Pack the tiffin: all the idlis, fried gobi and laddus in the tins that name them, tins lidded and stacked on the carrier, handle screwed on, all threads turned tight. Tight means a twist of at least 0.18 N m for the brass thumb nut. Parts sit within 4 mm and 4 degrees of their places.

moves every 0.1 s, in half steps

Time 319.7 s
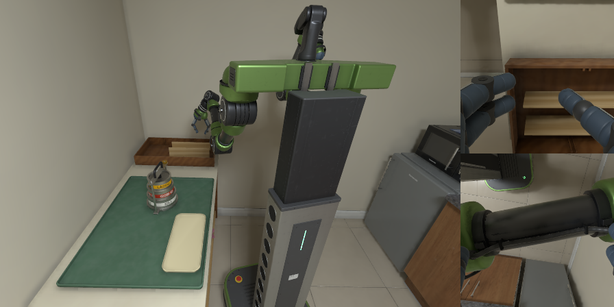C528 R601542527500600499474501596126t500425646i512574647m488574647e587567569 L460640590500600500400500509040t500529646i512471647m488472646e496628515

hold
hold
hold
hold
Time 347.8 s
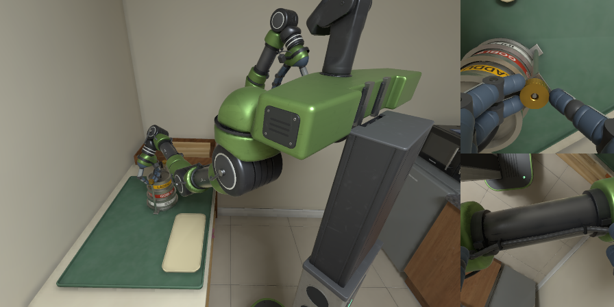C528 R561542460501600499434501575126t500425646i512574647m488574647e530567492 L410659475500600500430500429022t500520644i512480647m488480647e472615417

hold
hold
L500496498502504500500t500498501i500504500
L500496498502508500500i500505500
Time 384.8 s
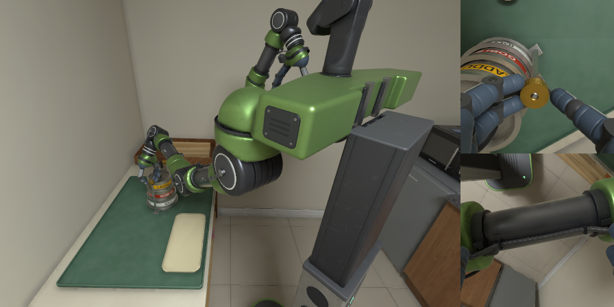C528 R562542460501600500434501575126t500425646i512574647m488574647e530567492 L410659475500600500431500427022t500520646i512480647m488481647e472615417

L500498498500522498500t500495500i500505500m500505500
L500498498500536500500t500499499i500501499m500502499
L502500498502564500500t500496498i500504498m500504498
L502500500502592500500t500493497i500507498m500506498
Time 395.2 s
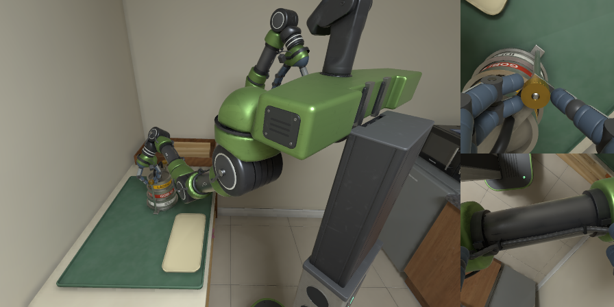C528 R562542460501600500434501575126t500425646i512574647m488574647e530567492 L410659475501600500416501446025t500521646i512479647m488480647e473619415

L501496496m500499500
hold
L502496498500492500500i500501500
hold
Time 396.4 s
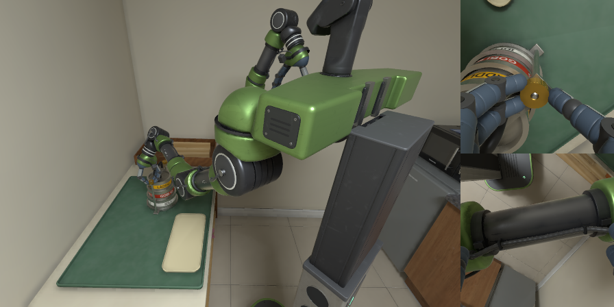C528 R562542460501600499434501575126t500425646i512574647m488574647e530567492 L410659475501600501417501443019t500518645i512482647m488482647e473618415

L502498500500612500500t500495498i500506498m500504498
L502498500500624502500
L502498500500628502500t500494498i500506498m500504499
L502498498502628502500t500492497i500506498m500505499
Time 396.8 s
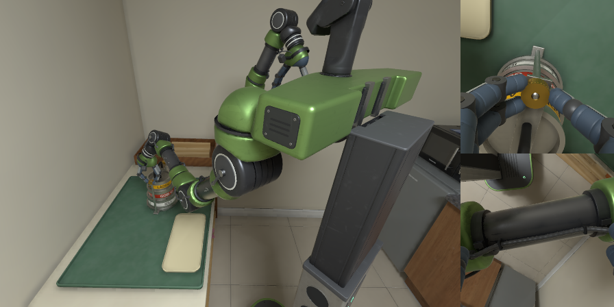C528 R561542460501600499434501575126t500425646i512574647m488574647e530567492 L410659476501600500400501503019t500519645i512483647m488482646e476626409

L502498498502628502500t500491497i500507498
L502498500502622502500
L500498500502592502500
L500498498502556502500i500506498m500505498
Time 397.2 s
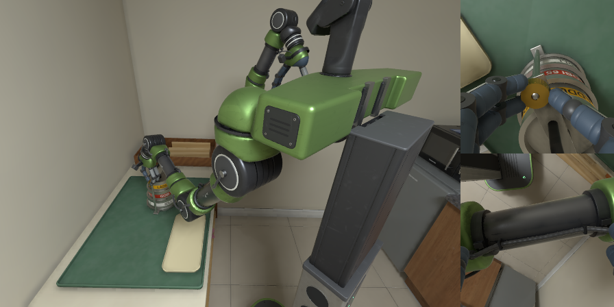C528 R561542460501600499434501575126t500425646i512574647m488574647e530567492 L410659476501600500418501558019t500518645i512483647m488483646e477631402

L500498498
L502498498t500495499i500505499m500504499
hold
hold
L502498498500496500500t500496499i500504499m500503499
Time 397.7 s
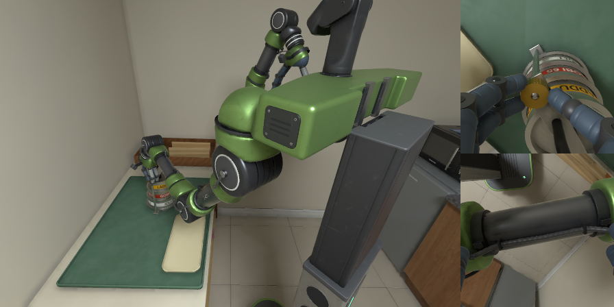C528 R562542460501600499434501575126t500425646i512574647m488574647e530567492 L410659476500600500423500563019t500518645i512482647m488482647e476632401

L502498498500490500500t500498499i500501499m500501499
L502498498500480500500t500501500i500499500m500499500
L502498498500464500500t500502500i500498500m500498500
L501498496500436500500t500502500i500498500m500498500
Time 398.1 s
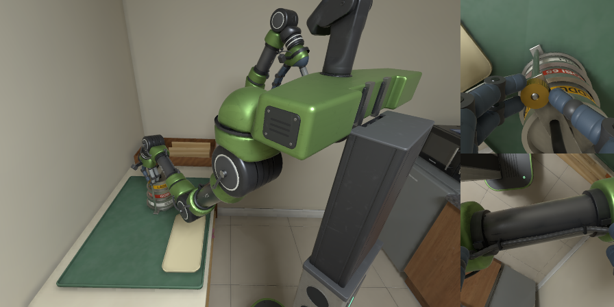C528 R561542460501600499434501575126t500425646i512574647m488574647e530567492 L410659476501600500418500557022t500520646i512481647m488481646e477631402

L501498496500408500500
L500498498500388500500
L500496498498378500500i500499500
L500498498498372500500
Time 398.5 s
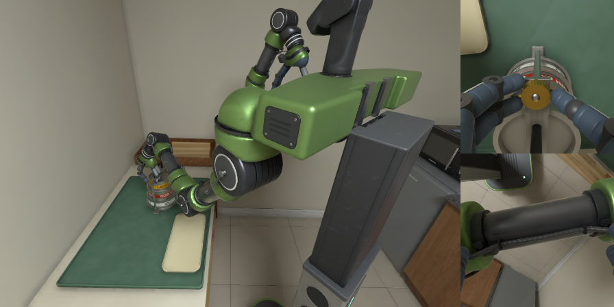C528 R561542460501600500434501575126t500425646i512574647m488574647e530567492 L410660475501600501402501517024t500521646i512480647m488480646e477628407

L502496498498372502500
L502496498498370502500
L501496496498376502500
L501496496498408502500
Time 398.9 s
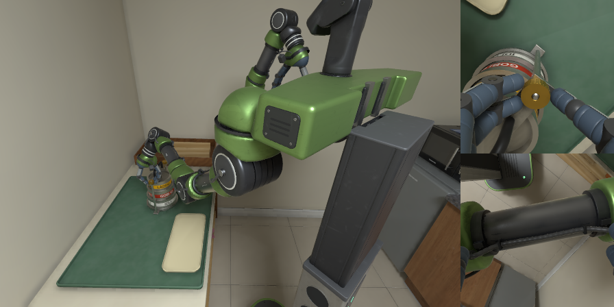C528 R562542460501600500434501575126t500425646i512574647m488574647e530567492 L410660475501600501416502446025t500521645i512479647m488479646e473619414

L501496496498444502500
hold
hold
hold
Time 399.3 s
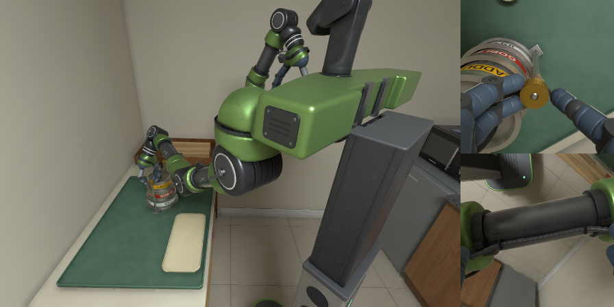C528 R561542460501600499434501575126t500425646i512574647m488574647e530567492 L410659475500600500431500427025t500521645i512479647m488479646e472615417

hold
L500498498500504500500t500496500i500505500m500504500
L500498498500510500500t500495500i500506500m500505500
L500498498500522500500t500495500
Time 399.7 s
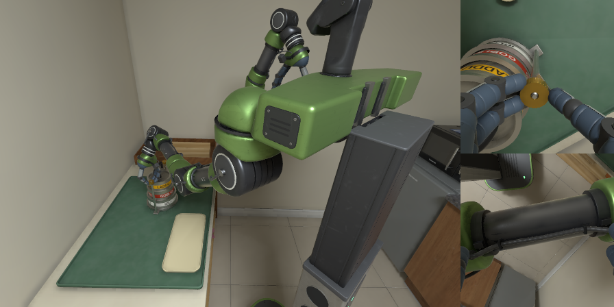C528 R562542460501600499434501575126t500425646i512574647m488574647e530567492 L410659475500600500430500429020t500519646i512481648m488481647e472615417

L502498498500536500500t500499499i500502499m500501499
L502500498500564500500t500496498i500505498m500503499
L500500500502592500500t500492497i500507497m500506498
L500500500502614500500t500492497i500508497m500506498
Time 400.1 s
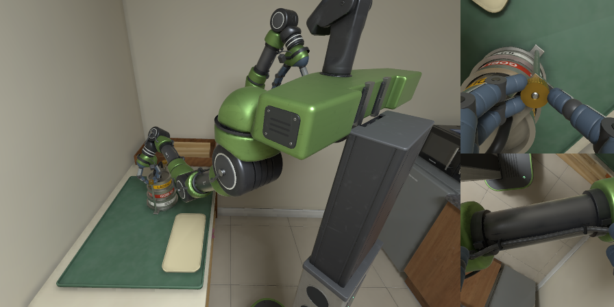C528 R561542460501600499434501575126t500425646i512574647m488574647e530567492 L410659475501600500410501455019t500518645i512482647m488482646e474620414

L500498500502624502500t500491497m500506498
L502498500500628502500
L502498500500628502500
L502498500500630502500
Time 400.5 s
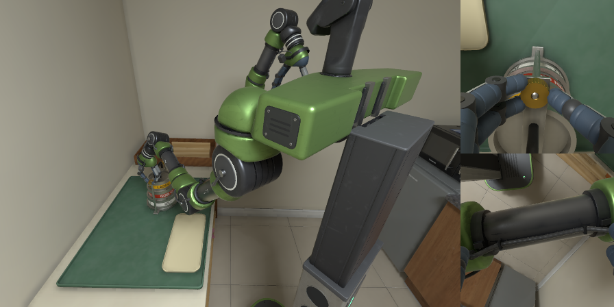C528 R561542460501600499434501575126t500425646i512574647m488574647e530567492 L410659476501600499402502520018t500518645i512483647m488483646e477628407

L502498498502624502500
L502496498502592502500
L502496498502556502500
hold
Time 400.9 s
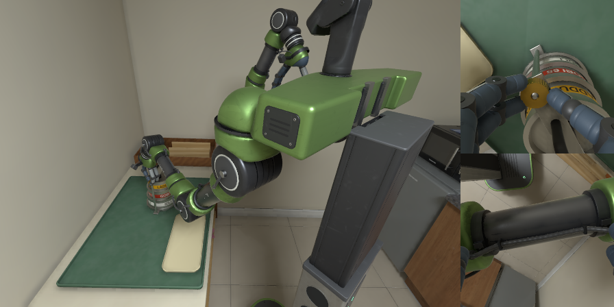C528 R561542460501600499434501575126t500425646i512574647m488574647e530567492 L410659476501600500422501562018t500518645i512483647m488482646e476631402

hold
hold
hold
L502498498500496500500t500494498i500506498m500504499
L502498498500490500500t500498500i500502500m500501500
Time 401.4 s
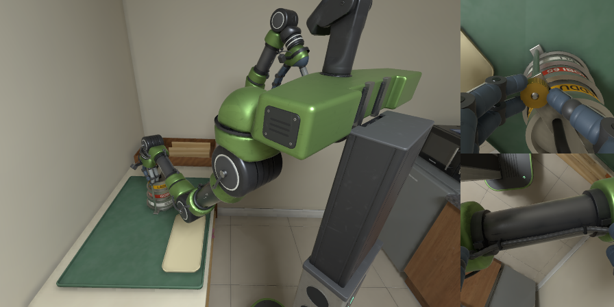C528 R561542460501600499434501575126t500425646i512574647m488574647e530567492 L410659476501600500423500564018t500518645i512483647m488482646e476632401

L502498498500478500500t500501500i500499500m500499500
L500498498500464500500t500502500i500498500m500498500
L499498496500436500500
L499498496500408500500
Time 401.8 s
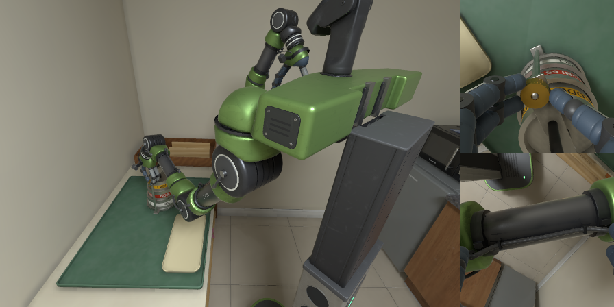C528 R562542460501600500434501575126t500425646i512574647m488574647e530567492 L410659476501600500414501551022t500520645i512481647m488480647e477631403

L501498496500388500500i500499500
L502498498500378502500
L502498498498374502500
L502496498498372502500
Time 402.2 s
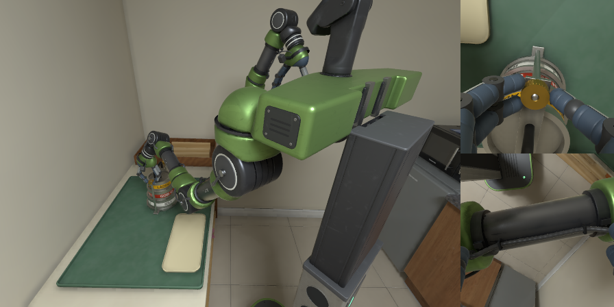C528 R561542460501600500434501575126t500425646i512574647m488574647e530567492 L410660475502600501400502494023t500520645i512480647m488480647e476627408

L502496498498370502500
L501496496498376502500
L499496496498408502500
L499496496498444502500
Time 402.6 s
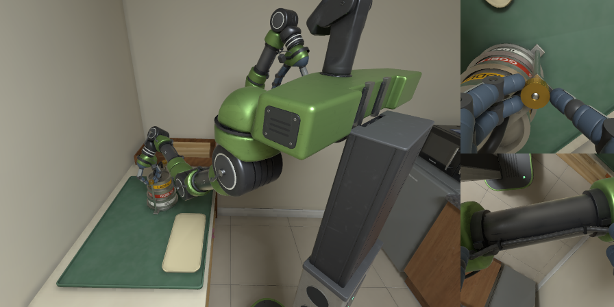C528 R561542460501600499434501575126t500425646i512574647m488574647e530567492 L410660475501600501423501436023t500520645i512480647m488480647e472617416

hold
hold
hold
hold
